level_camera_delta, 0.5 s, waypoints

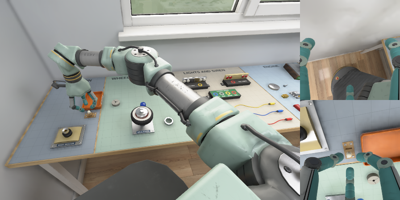R -289 461 441, 0 100 0, 52 0 85, 30, tips 0 -23 147, 20 12 147, -20 12 147. L -333 116 -275, -57 78 25, -32 -49 81, 142, tips 0 82 147, 71 -41 147, -71 -41 147. Base. Head -33 44. Camera 526, 0 69 72, 100 0 0

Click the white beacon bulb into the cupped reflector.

R501524497500500500490t500505499i495497499m504498499 L500500500500500500500
